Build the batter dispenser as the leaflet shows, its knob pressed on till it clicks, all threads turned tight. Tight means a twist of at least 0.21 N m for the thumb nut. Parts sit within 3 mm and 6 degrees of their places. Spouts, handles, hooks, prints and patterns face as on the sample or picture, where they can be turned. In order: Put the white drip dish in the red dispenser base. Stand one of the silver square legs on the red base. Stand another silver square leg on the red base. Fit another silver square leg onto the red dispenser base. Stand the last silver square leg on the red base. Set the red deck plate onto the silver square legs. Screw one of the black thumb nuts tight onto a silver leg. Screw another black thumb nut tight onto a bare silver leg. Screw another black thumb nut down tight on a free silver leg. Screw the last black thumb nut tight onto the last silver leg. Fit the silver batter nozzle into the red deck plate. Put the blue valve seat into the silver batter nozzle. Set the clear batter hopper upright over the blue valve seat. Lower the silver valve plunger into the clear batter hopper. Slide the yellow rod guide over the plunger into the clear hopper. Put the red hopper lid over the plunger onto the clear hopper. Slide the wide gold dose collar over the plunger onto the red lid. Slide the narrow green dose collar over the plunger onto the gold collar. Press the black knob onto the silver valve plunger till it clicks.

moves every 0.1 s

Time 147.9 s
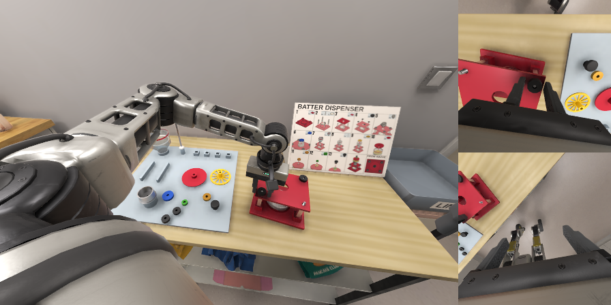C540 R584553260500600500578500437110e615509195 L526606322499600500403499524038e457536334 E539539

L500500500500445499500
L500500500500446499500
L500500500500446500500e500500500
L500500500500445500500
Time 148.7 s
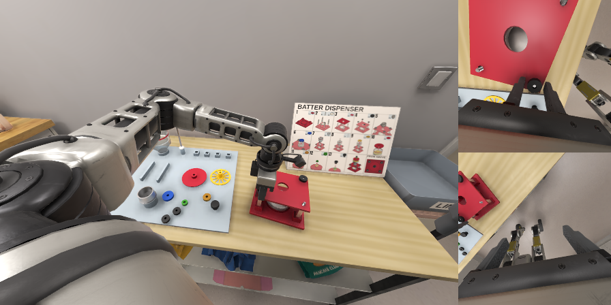C540 R584553260500600500578500437110e615509195 L526606322500600500486500401038e456539334 E539539

L500500500500446500500
L500499500500449500500
L500493500500468500500
L499486500500489500500
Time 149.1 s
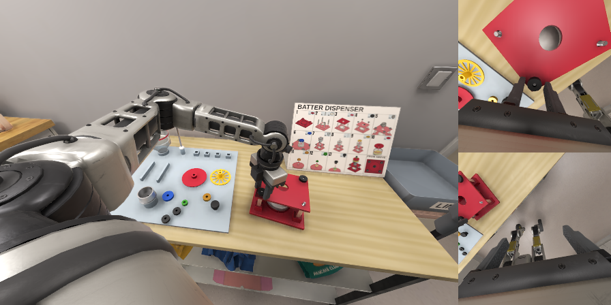C540 R584553260500600500578500437110e615509195 L526604322500600500543500410038e456539334 E539539

L494483499500496500500
L485485499500494500500
L472494499500490500500
L462503498500485500500
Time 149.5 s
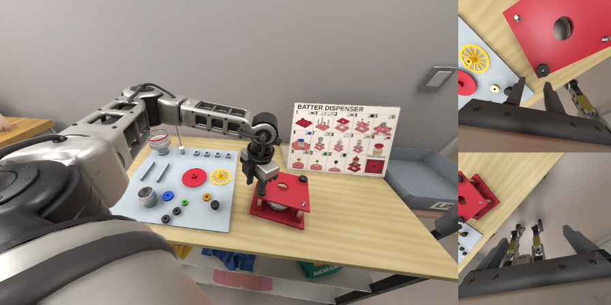C540 R584553260500600500578500437110e615509195 L517600322500600500554500416038e448536334 E539539

L456510498500483500500
L455514498500483500500
L455516497500482500500
L456515497500482500500
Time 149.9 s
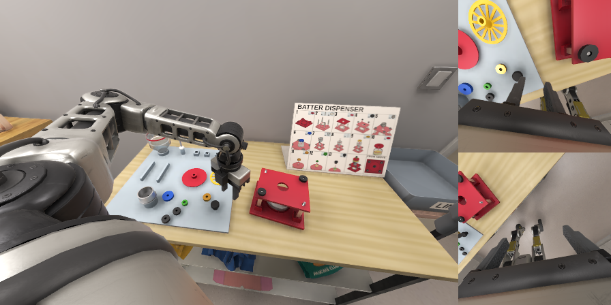C540 R584553260500600500578500437110e615509195 L497606321500600500575500434038e429538329 E539539

L455515498500482500500
L455515498499482500500
L455515498499482501500
L455515498500483501500
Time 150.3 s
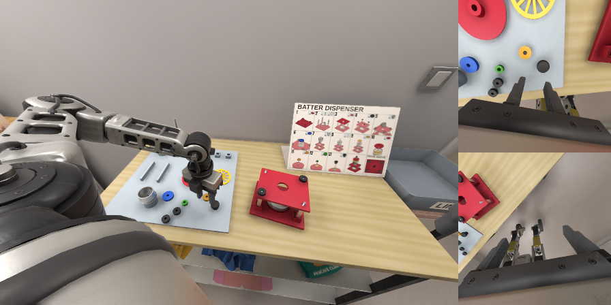C540 R584553260500600500578500437110e615509195 L477613320500600500590500457038e410537317 E539539

L455515497500483500500
L456515498500482500500
L458516498500483500500e475491469
L461516498500485500500e480493473
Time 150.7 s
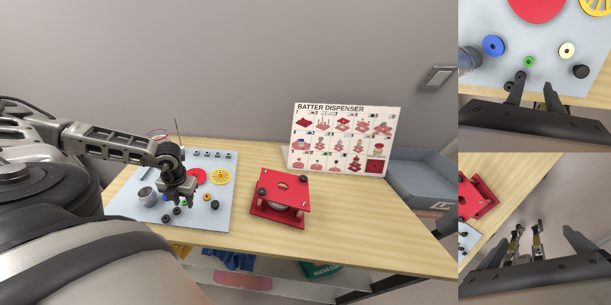C540 R584553260500600500578500437110e615509195 L458619319500600500598499482038e397532303 E539539

L473512499500490500500e488495481
L487507500500495500500
L494504499500497501500
L498502500
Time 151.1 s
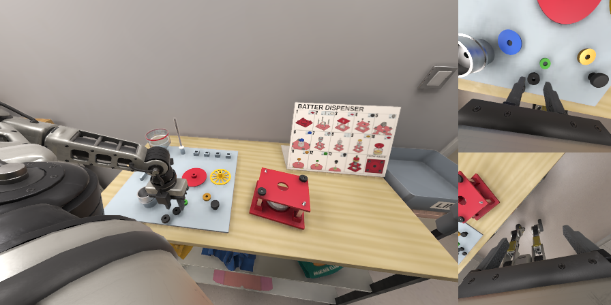C540 R584553260500600500578500437110e614509195 L452622318500600500600500491038e393530298 E539539

L499502500
hold
hold
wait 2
L500505500
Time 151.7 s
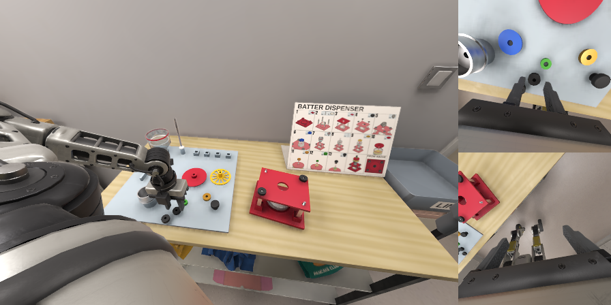C540 R584553260500600500578500437110e615509195 L452623318500600500600500491038e393530298 E539539

L499510500
L499514500
L500515500
L500510500
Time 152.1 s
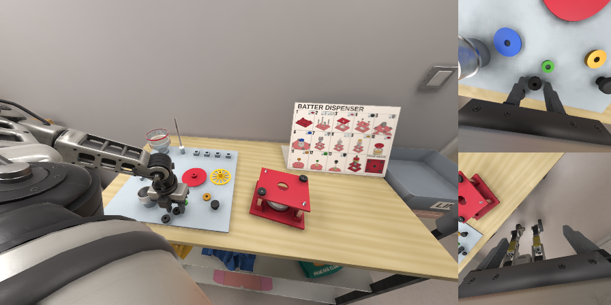C540 R584553260500600500578500437110e615509195 L451628318500600500600500491038e395532301 E539539

L500504500
hold
hold
L500500500500500500477
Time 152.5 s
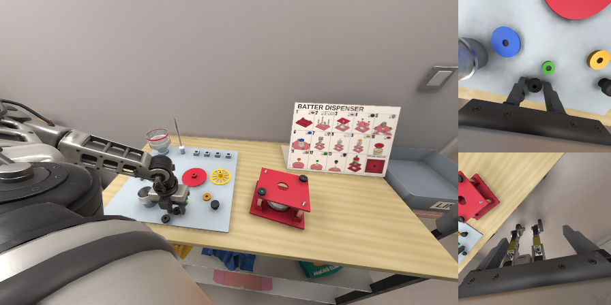C540 R584553260500600500578500437110e615509195 L452629318500600500600500491038e396532302 E539539

hold
hold
hold
L500499500
L501494500
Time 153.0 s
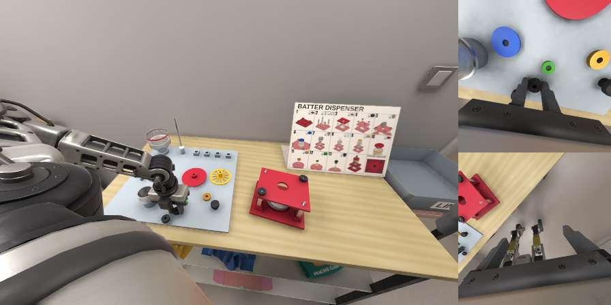C540 R584553260500600500578500437110e615509195 L452629318500600500600500491027e395532302 E539539

L504488501500498500500
L515482505500493500500
L527479509500488500500
L535480511500484500500
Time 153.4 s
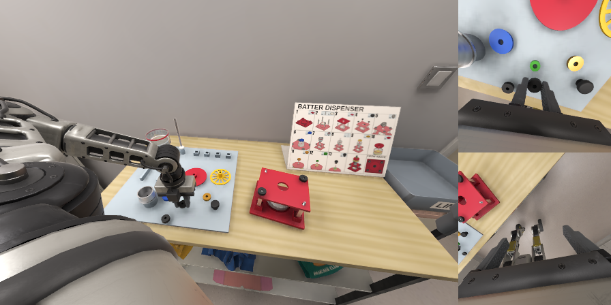C540 R584553260500600500578500437110e615509195 L460621321500600500600500504027e397532303 E539539

L538482512500482500500
L538484513500482500500
L539485513500482500500
L539486512500482500500e530503527
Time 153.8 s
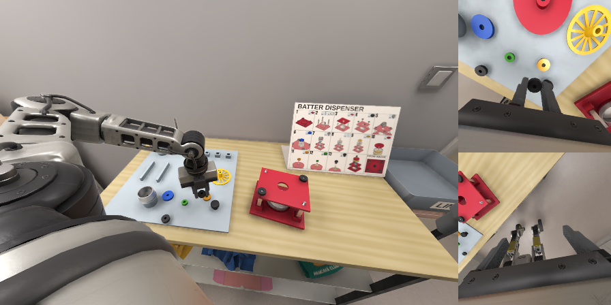C540 R584553260500600500578500437110e615509195 L477614327500600500595500531027e408536315 E539539

L539486512500482499500e533500525
L538486513500482499500
L538487513500482500500
L539488512500482500500
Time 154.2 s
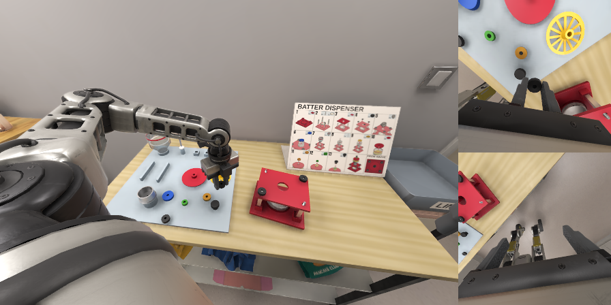C540 R584553260500600500578500437110e615509195 L494608332500600500583500556027e422537326 E539539

L539488512500482500500
L538488512500482500500
L538488513501482499500
L539488513501482499500
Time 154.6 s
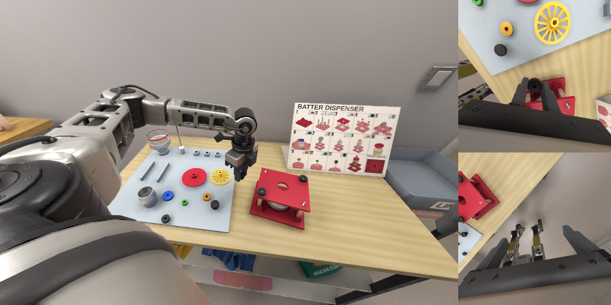C540 R584553260500600500578500437110e615509195 L511602338500600500564500577027e438537332 E539539

L539489513500482500500
L539491512500482500500
L538492512500483500500
L536494512500484499500e535497501
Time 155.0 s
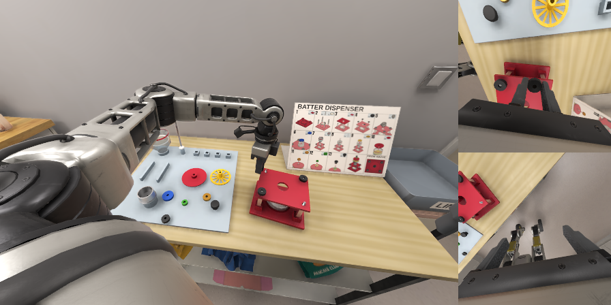C540 R584553260500600500578500437110e615509195 L529599343500600499541501591027e455536334 E539539

L532497511501485499500e532498499
L522501507501489500500e524500499
L511505503500494500500
L504504502
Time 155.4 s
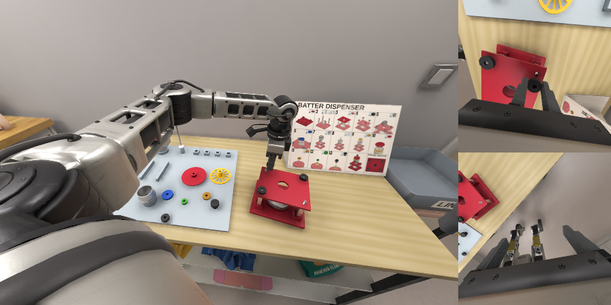C540 R584552260500600500578500437110e614508195 L537598346500600500527500596027e466535334 E539539

L502501501
hold
L500501500
hold
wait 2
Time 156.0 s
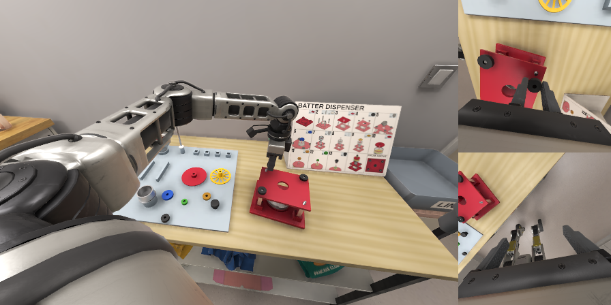C540 R584552260500600500578500437110e614508195 L537599346500600500527500596027e466535334 E539539

L495502502500497500500
L490505503500494500500
L491507502500493500500
L496508501500493500500
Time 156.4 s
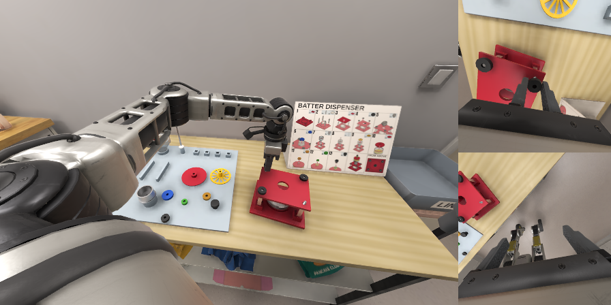C540 R584552260500600500578500437110e614508195 L534600347500600500522500598027e463536334 E539539

L499508500500493500500
L500508500500494500500
L500507500
L500507500500503500500
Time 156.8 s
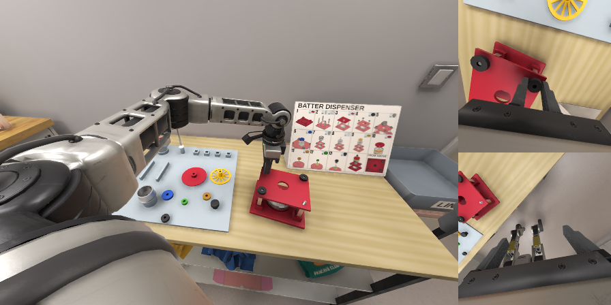C540 R584552260500600500578500437110e614508195 L534604347500600500513500599027e463538334 E539539

L500504500500523500500
L500504500500543500500
L500504500500553501500
L500504500500555500500
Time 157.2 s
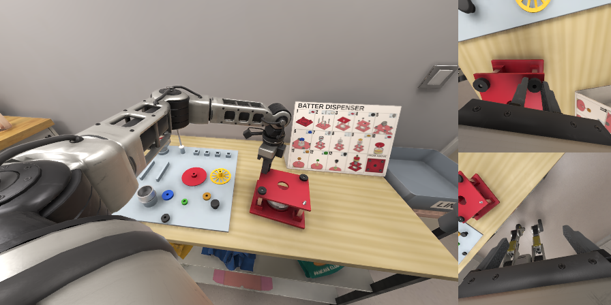C539 R584552260500600500578500437110e614508195 L534604347500600500553500585027e464538334 E539539

L500504500500556500500
L500504500500556500500
L500504500500556500500
L500504500500555500500e500498500
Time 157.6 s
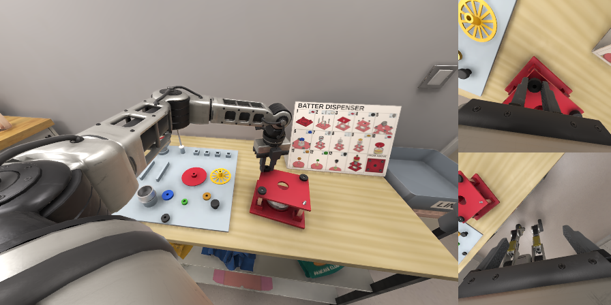C539 R584552260500600500578500437110e614508196 L534604347500600500600500507027e464538334 E539539

L500504500500555500500e500498500
L500504500500556500500e500499500
L500504500500556500500
L500503500500556500500
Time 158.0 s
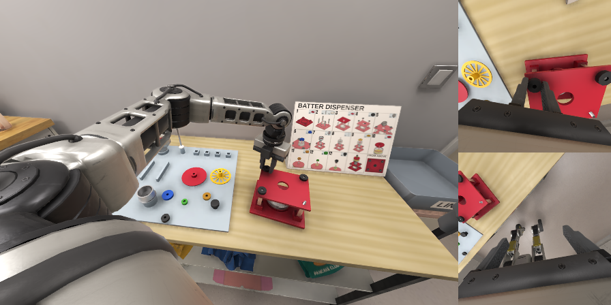C539 R584552260500600500578500437110e614509196 L534604347500600500579500439027e464537334 E539539

L500503500500556500500
L500503500500555500500
L500503500500555500500
L500503500500556500500
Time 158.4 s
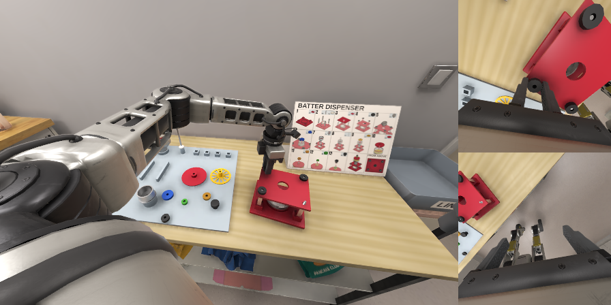C539 R584552260500600500578500437110e614508195 L534604347500600500498500400027e464537334 E539539

L500503500500556500500
L499503500500556500500
L499503500500556500500
L499503500500555500500
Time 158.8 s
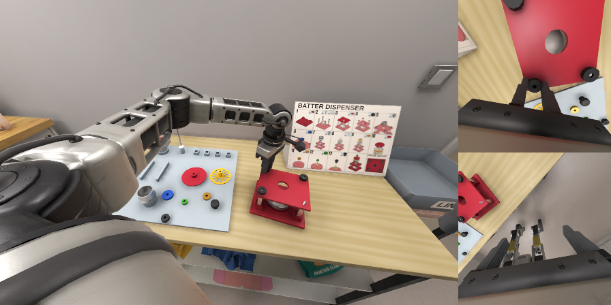C539 R584552260500600500578500437110e614508195 L534604347500600500424500435027e464537334 E539539

L500503500500555500500e500498500
L500503500500556500500
L499503500500556500500
L499503500500555500500
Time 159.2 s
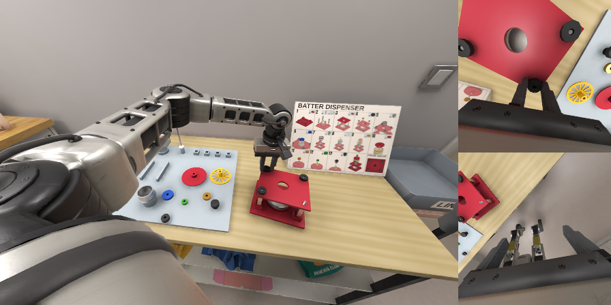C539 R584552260500600500578500437110e614508195 L534604347500600500401500512027e464537334 E539539

L499503500500555500500
L500503500500556500500
L500503500500556500500
L500503500500552500500
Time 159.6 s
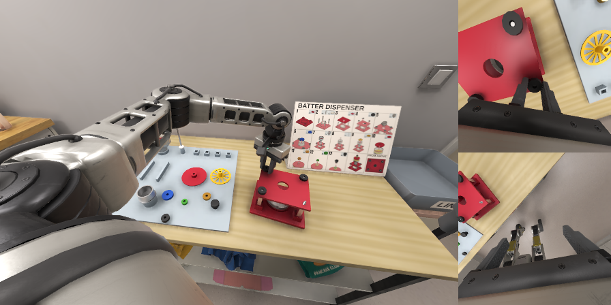C539 R584552260500600500578500437110e614508195 L534604347500600500442500582027e464537334 E539539

L500503500500532500500
L500502500500512500500
hold
hold
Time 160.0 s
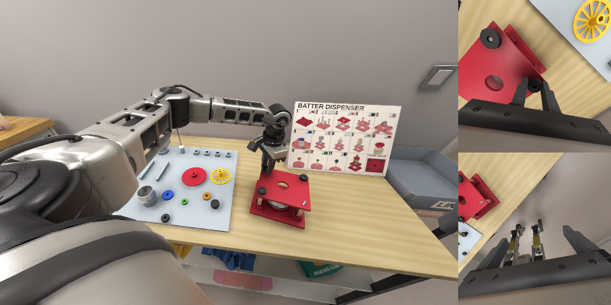C539 R584552260500600500578500437110e614508195 L534604347500600500468500595027e464537334 E539539

L499503500500500500510
L499503500500500500507
L500501500500496500500
L501499500500477500500e501496500
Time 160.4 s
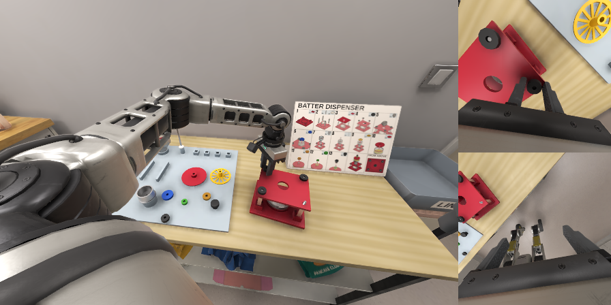C540 R584552260500600500578500437110e614508195 L534605347500600500465500594034e464537334 E539539

L500499500500457500500
L500499500500447500500
L500500500500445500500
L500500500500445500500
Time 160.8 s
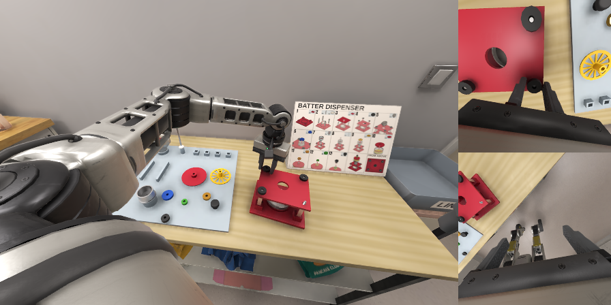C540 R584552260500600500578500437110e614508195 L534605347500600500411500546034e464537334 E539539

L500500500500446500500
L500500500500446500500
L500500500500445500500
L500500500500445500500e499498500
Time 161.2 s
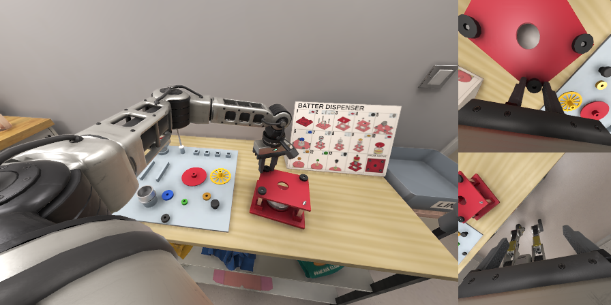C540 R584552260500600500578500437110e614508195 L534605347500600500406500466034e464538334 E539539

L500500500500445500500
L500499500500445500500
L500500500500445500500
L500500500500445500500
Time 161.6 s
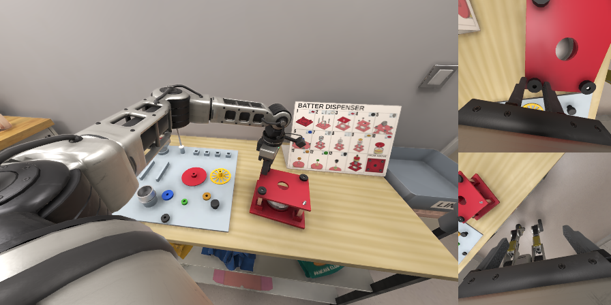C540 R584552260500600500578500437110e614508195 L534604347500600500463499407034e464537334 E539539

L500500500500446500500
L500500500500446500500e499499500
L500500500500445500500
L500500500500445500500
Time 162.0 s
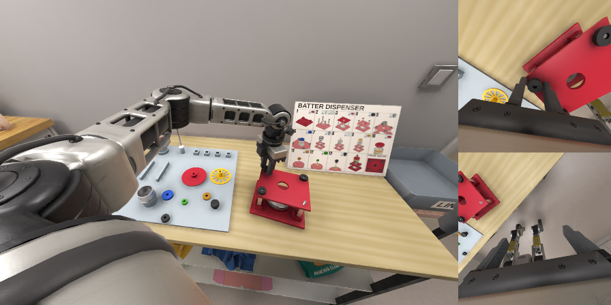C540 R584552260500600500578500437110e614508195 L534605347500600499544499410034e464538334 E539539

L500500500500445500500
L500500500500445500500
L500500500500445500500e500497500
L500500500500446501500
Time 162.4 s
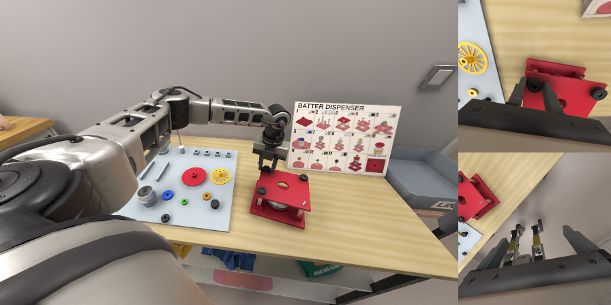C540 R584552260500600500578500437110e614509195 L534605347501600500596499472034e464538334 E539539

L500500500500446500500
L500500500500445500500
L500500500500445500500
L500500500500445500500
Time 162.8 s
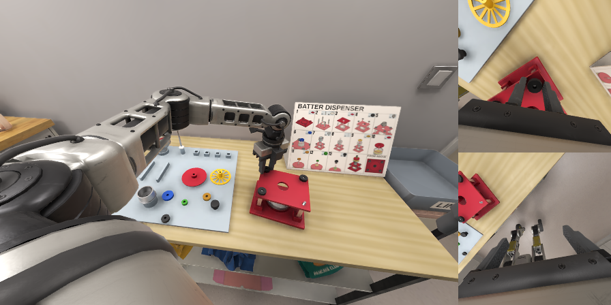C540 R584552260500600500578500437110e615509195 L534605347500600500585500553034e464539334 E539539

L500500500500445500500
L500500500500445500500e500499500
L501500500500449500500
L501499500500469500500
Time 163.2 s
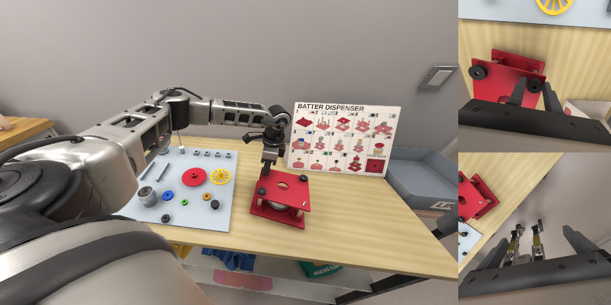C540 R584552260500600500578500437110e614509195 L534605347500600500520499598034e464539334 E539539

L500500500500489500500
hold
L500500500500500500482
hold
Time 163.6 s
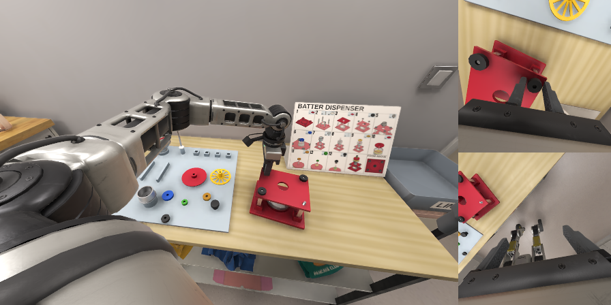C540 R584552260500600500578500437110e614509195 L534605347500600501510499599029e464539334 E539539

hold
hold
L500500500500504500500
L500500500500524500500
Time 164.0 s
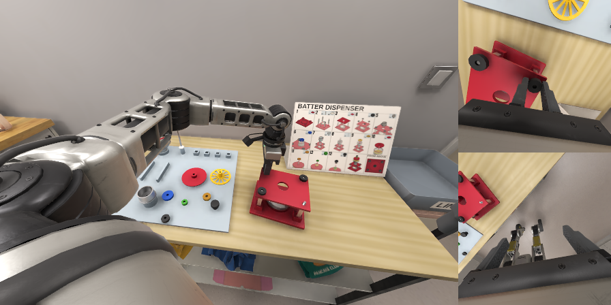C540 R584552260500600500578500437110e614509195 L534605347500600501513499599026e464539334 E539539

L500500500500544500500
L500500500500553500500
L500500500500555500500
L500500500500555500500
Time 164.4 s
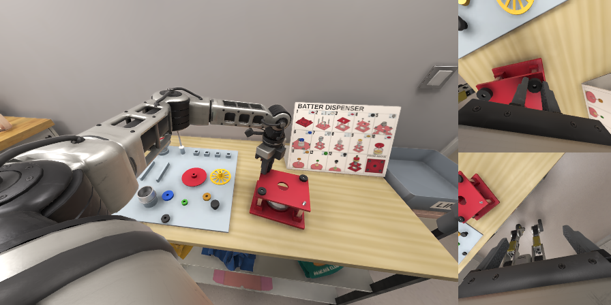C540 R584552260500600500578500437110e614509195 L534605347500600500577499564026e464539334 E539539

L500500500500554500500
L500500500500554500500
L500500500500555500500e500497500
L500500500500555501500
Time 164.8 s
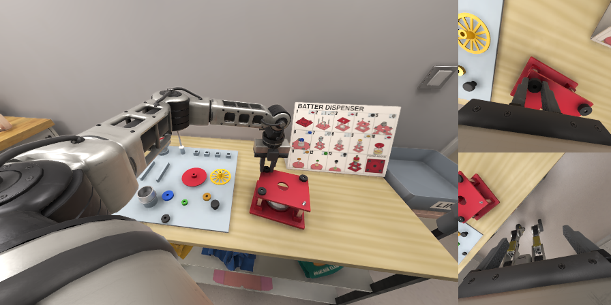C540 R584553260500600500578500437110e614509195 L534605347501600500599499487026e464539334 E539539

L500500500500555501500
L499500500500555500500
L499500500500555500500
L499500500500555500500
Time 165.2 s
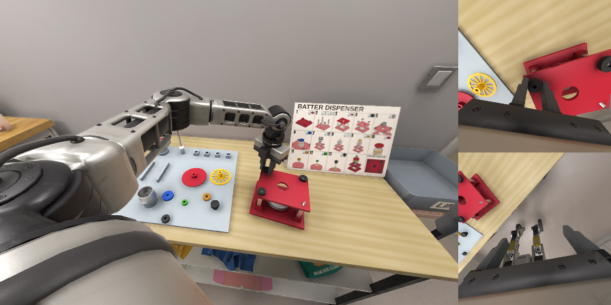C540 R584553260500600500578500437110e615509195 L534606347500600500557499418026e464539334 E539539

L500500500500555500500
L500500500500555500500
L500500500501555500500
L500500500501555500500
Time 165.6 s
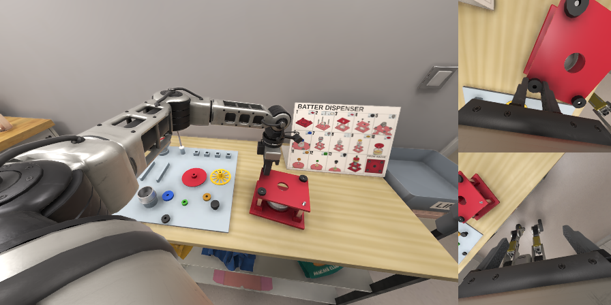C540 R584553260500600500578500437110e615509195 L534606347500600500477500403026e464539334 E539539

L500500500500555500500
L500500500500555500500e502495501
L500500500500554500500
L500500500500554500500
